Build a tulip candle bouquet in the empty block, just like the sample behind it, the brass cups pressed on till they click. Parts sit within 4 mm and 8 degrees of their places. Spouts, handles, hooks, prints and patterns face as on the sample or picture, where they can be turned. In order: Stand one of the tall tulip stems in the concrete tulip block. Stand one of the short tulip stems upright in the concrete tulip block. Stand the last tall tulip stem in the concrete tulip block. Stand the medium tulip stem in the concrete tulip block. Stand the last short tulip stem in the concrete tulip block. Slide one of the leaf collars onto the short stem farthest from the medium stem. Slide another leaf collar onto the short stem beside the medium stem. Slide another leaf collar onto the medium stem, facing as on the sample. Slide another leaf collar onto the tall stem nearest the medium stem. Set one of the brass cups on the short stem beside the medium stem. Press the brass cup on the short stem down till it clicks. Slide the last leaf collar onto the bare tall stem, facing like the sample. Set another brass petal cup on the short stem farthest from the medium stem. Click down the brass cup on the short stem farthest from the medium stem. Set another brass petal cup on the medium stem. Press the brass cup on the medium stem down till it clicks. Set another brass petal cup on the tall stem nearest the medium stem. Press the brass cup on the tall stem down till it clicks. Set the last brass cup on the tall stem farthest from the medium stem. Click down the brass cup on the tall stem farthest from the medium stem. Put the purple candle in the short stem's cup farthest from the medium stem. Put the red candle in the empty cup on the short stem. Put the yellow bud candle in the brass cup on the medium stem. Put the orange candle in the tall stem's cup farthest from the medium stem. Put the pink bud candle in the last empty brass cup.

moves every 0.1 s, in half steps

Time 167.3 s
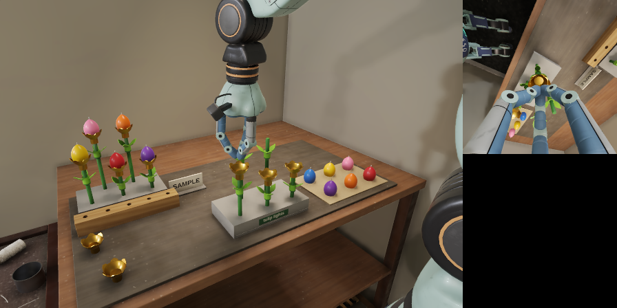C524 R504566388496600507452491587000t500494646i506504647m495504647e564467330

Rt500510494i486492491m514491490
R499498498t500506497i492494495m509493494
R490482494t500498499i499498497m501498497
R477470487t500484501i513507500m487507500
R451482471499500498500t500474500i522512500m477512500
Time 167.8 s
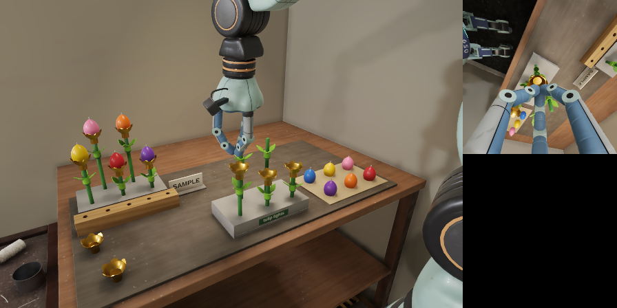C524 R502562387496600508452491587003t500490646i508504646m493504646e565467329

R428506457497500499500i522512501m478513501
R415526450497500499500
R414536448497500499500i506504500
R414538448496500500500m498501500
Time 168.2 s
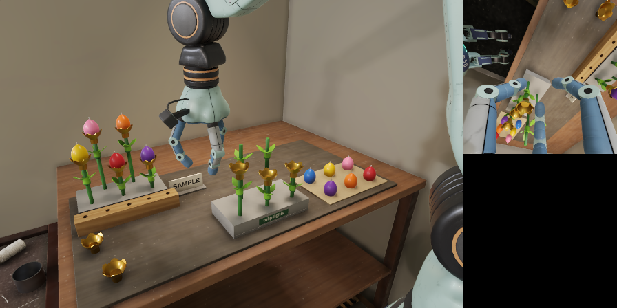C524 R485566377497600506452493588050t500467647i529515647m471516647e556469334

R414540448496500500500
R413542446
R414542448497498499500
R414546448496498500500
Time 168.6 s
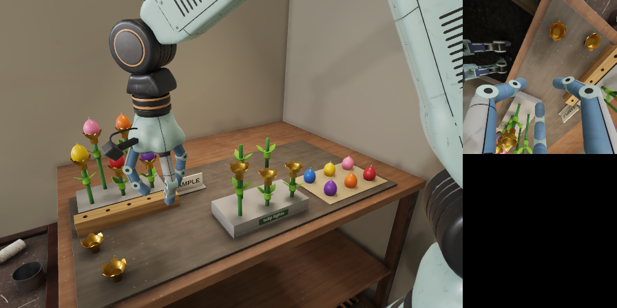C524 R466575365499600504452496588051t500467647i529516647m471516647e541475338

R418552451
R423558452498500501500
R430564458497500499500
R447572467496500500500
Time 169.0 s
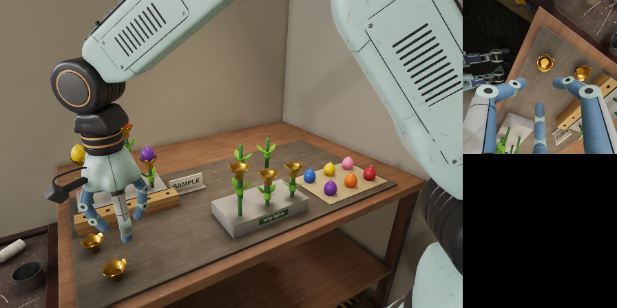C524 R449587355500600502452498588051t500467647i529516647m471516647e524484338

R466572479
R485556492
R495540498498500501500
R500520500
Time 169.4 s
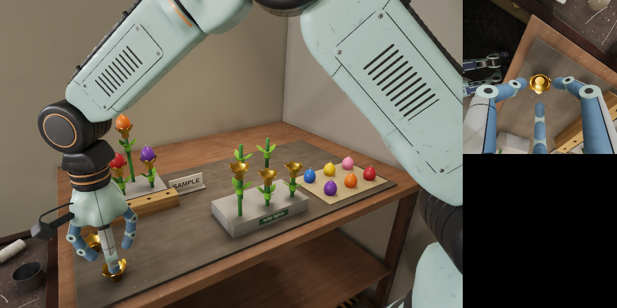C524 R444600352500600500452500588051t500467647i529516647m471516647e516491339

R501506502
hold
hold
R500512500500484500500
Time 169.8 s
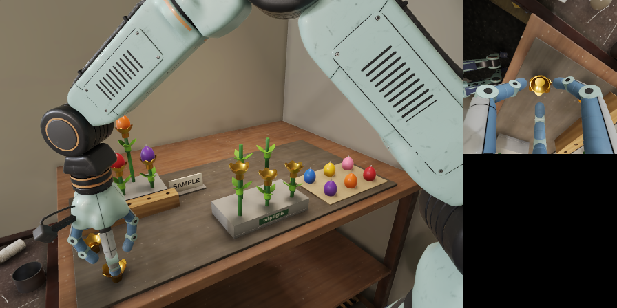C524 R444601352500600500452500588051t500467647i529516647m471516647e516491339

R500524500500468500500
R500528500500464500500
R500526500500466500500
R500518500500478500500
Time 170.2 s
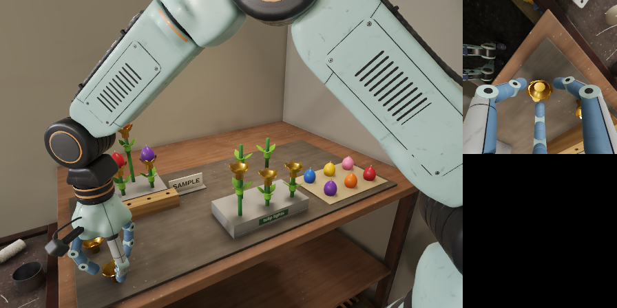C524 R444606352500600500432500573051t500467647i529516647m471516647e514493339

R500510500t500505500i495498500m505497500
R500504500
R500504500t500505500m505497500
R500502500t500505500i496497500m505497500
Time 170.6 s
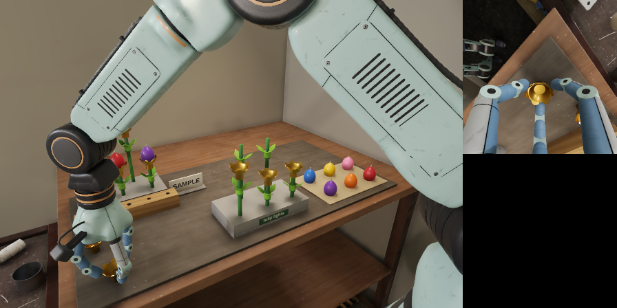C524 R444608352500600500429500571042t500471647i525515647m475514647e513494340

Rt500501500i498499500m503499499
Rt500505499i494496498m507496498
Rt500502499i498499499m503498499
R500496500t500505499i494497498m507496498
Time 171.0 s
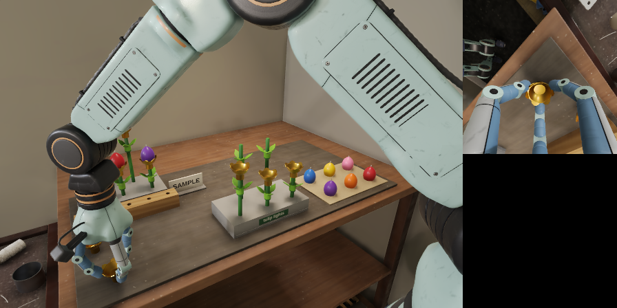C524 R444608352500600500429500571034t500474646i522512646m479512646e513494340

R501478502t500508497i490495496m510494496
R505454504t500509497i489494496m511494495
R519434515500502500500t500508497
R533422528500504500500
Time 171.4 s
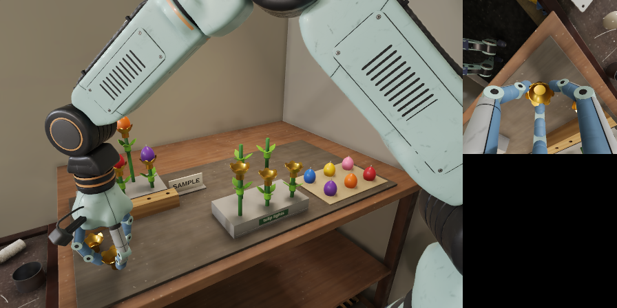C524 R446599354499600500430499571032t500476646i521512646m480511646e518489339

R546424541500506500500
R554428551500508500500
R560434554501510497500
R564436557501512497500
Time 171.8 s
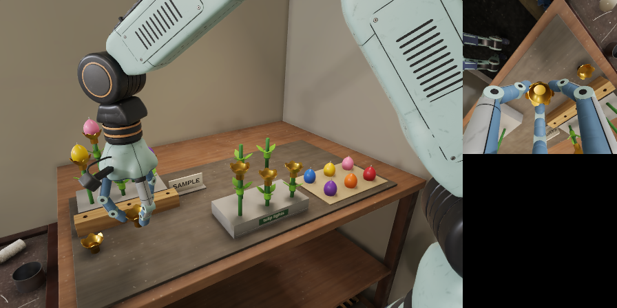C524 R457583364499600500434499575032t500476646i521512646m480511646e531480340

R565442559499514498500
R566444560500516500500
R568446561502516499500
R568446561501516497500
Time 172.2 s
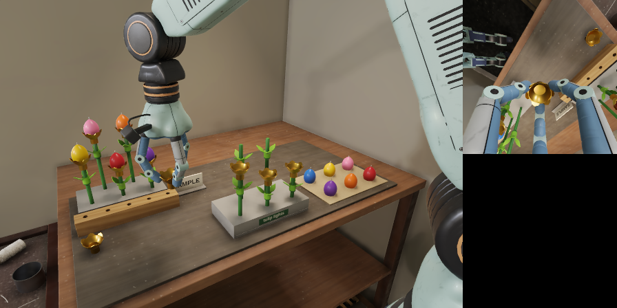C524 R472570377499600500443499582032t500476646i521512646m480511646e544474340

R566446560499516498500
R567446562500514500500
R569446563502514499500
R567448559501514497500
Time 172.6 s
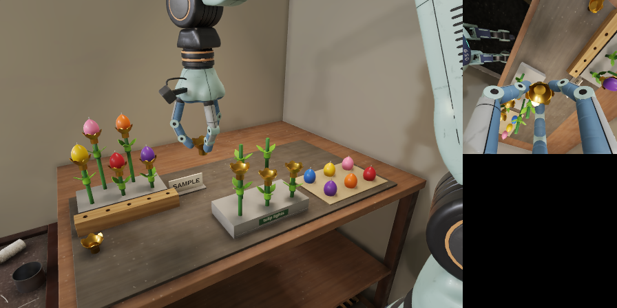C524 R487558391499600500453499588032t500476646i521512646m480511646e553471339

R569450563501514497500
R568458564502512499500
R560480554502508499500
R550506544499506498500
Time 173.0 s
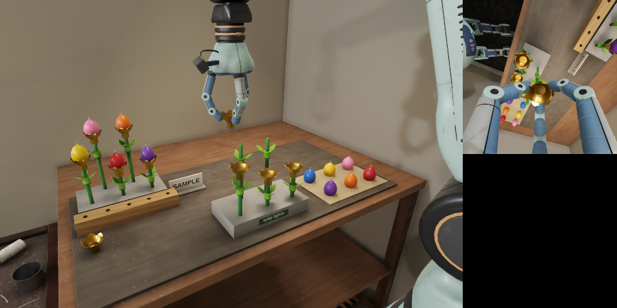C524 R502550404499600501461499592032t500476646i521512646m480511646e557470338

R527524526499504498500
R506530508
R500520500502500499500
hold
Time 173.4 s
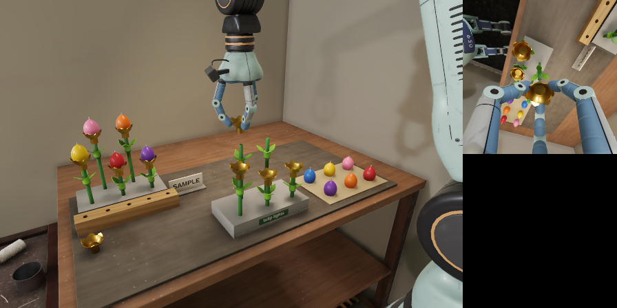C524 R505555407500600500462500593032t500476646i521512646m480511646e557470340

hold
hold
R500516500
R500530500
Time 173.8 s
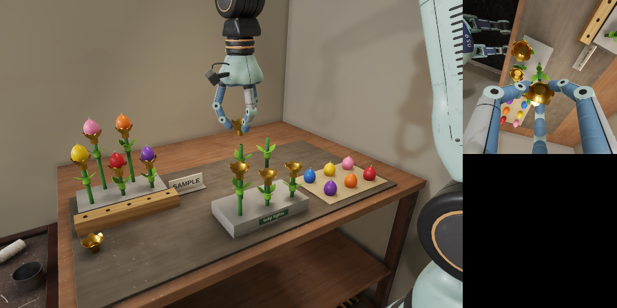C524 R506557407500600500462500593032t500476646i521512646m480511646e556470340

R500530500
R500524500
R502518499
R500512500
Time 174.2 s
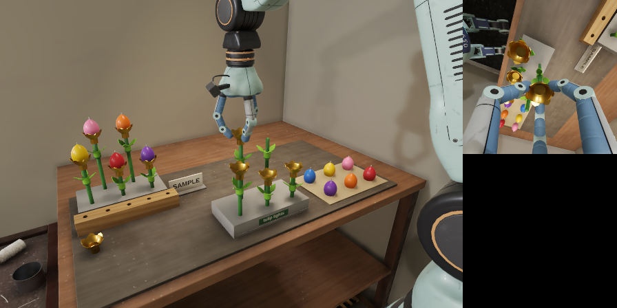C524 R506562407500600500462499593032t500476646i521512646m480511646e555471341

R500508500
R500506500
hold
Ri490496496
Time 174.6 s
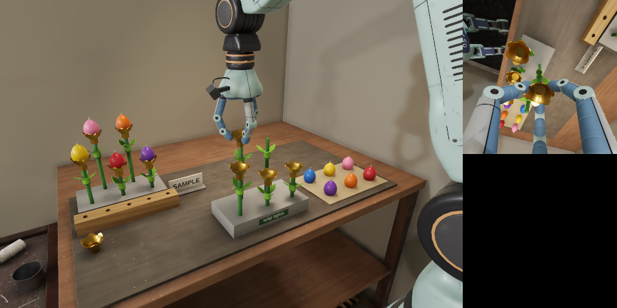C524 R506563407500600500462499593031t500476646i521512646m480511646e555471342

hold
hold
R500500500
R500498500t500505498i492497497m508496497
Rt500502499i497499499m503499499
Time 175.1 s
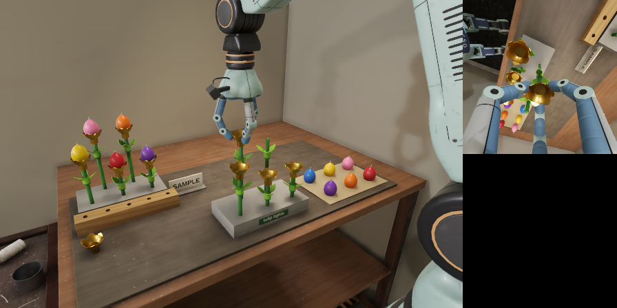C524 R506563407500600500462499593031t500476646i521512646m480511646e555471342

Rt500499500i501500500m499500500
Rt500498500i502501500m498501500
hold
hold
Rt500494500i505503500m495503500
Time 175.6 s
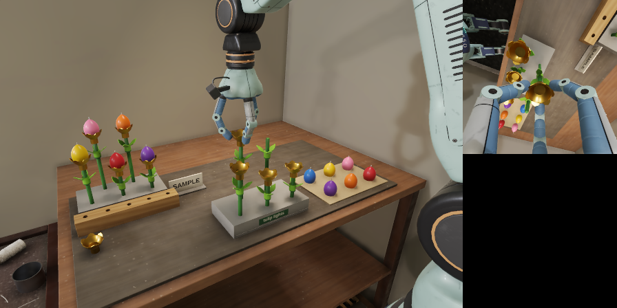C524 R506563407500600500462499593036t500473646i523513646m478513646e555471342

Rt500492500i507504500m493504500
Rm493504500
hold
R500498500
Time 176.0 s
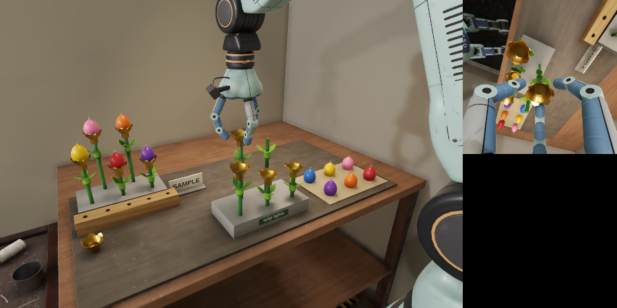C524 R506563407500600500462499593052t500466646i529517646m471517646e555471342

R500486500
R500474500
R499470498
R499472498
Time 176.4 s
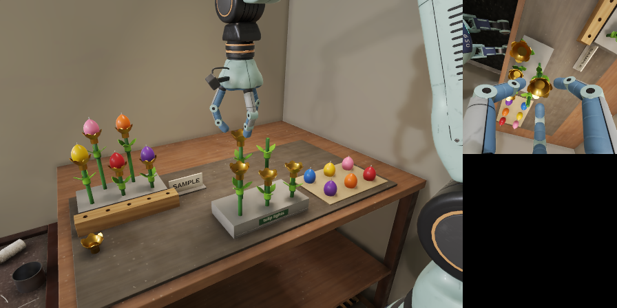C524 R506557407500600501462499593053t500466646i530517646m470517646e556471340

R500482500
hold
Ri500500501
hold
R499500498502500499500t500505500i496498500m505498500
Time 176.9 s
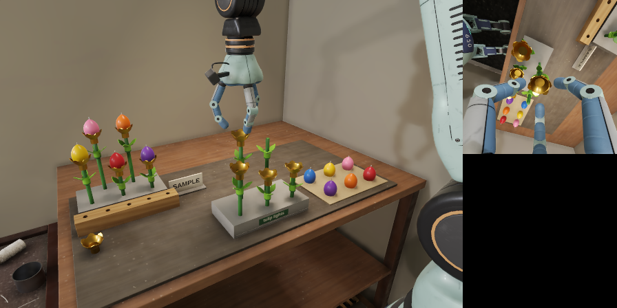C524 R506556407500600500462499593053t500466646i530517647m470517646e556470340

R501500497509500504500t500511501i489494500m510495501
R500498496515500508500i489494500
R502498495512500505500t500511500i489494500m510494500
Rt500513500i489494500m511493500
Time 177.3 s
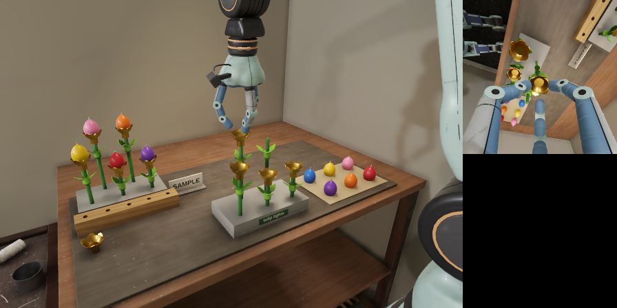C524 R506556406496600508462491592031t500477647i520511647m479512647e559469336

R498502501t500513500i489494500m511493500
R498504501t500504499i495497498m505497498
R500504500t500504499i496497499m505497499
R500504500t500505498i495497497m506497497
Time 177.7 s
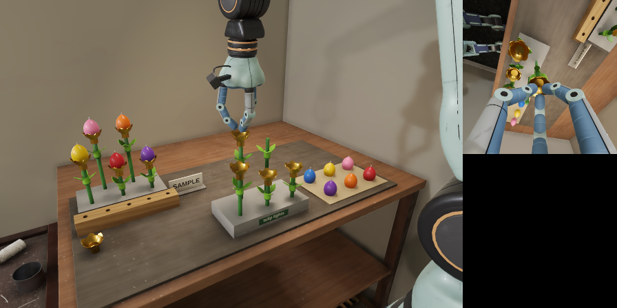C524 R505556406496600508462491592010t500487646i511506646m489506646e559469336

R500514500t500510497i489494495m511494495
R500524500t500501500i499500500m501499500
R500524500t500502499i496498498m504497498
R500520500t500502501i499500502m501499502
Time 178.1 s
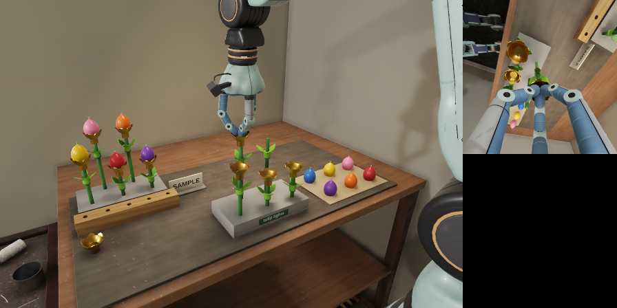C524 R505560406496600508462491592001t500491645i507504645m493504645e558469337

R500520500
R502522499t500503501i499499501m502499501
R500524500t500504500i497498500m503498500
R500526500t500505498i494496497m506496497
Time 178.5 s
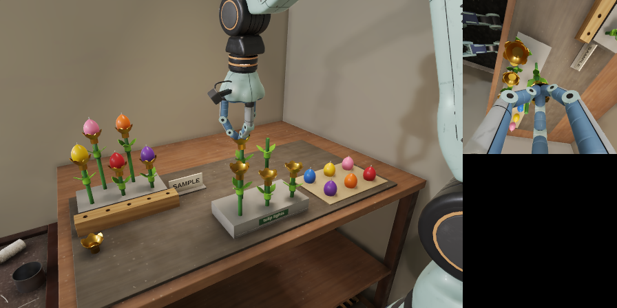C524 R505564406496600509462490592000t500494647i506505646m494504647e558470338

R500532500t500509495i488492493m513492492
R500534500t500513492i484489488m518489487
R502536499499500498500
R502532499i484489489
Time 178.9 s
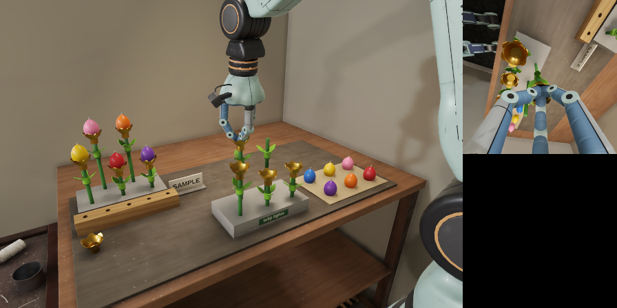C524 R505565406496599510462489592000t500496645i505505646m495505646e558470338

R500518500m516488489
R500500500
R501480502
R500464500
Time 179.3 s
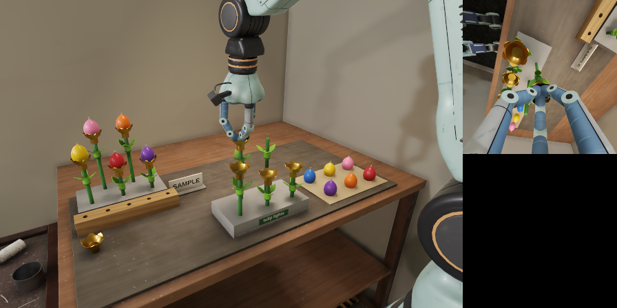C524 R505563406497600509462490592000t500495646i505504646m494504647e558470337

R500460500m517489488
R500468500
R498482501
R500494500
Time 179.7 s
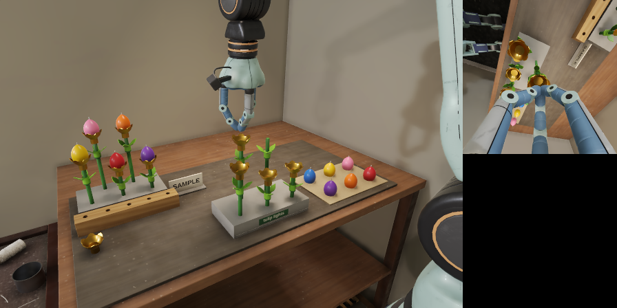C524 R505556406496600509462490592000t500495646i505504646m494504647e559469336

hold
Rt500510495i487491492m514491491
R497498499t500506497i492494495m509494495
R489484497t500498498i499499497m502499497
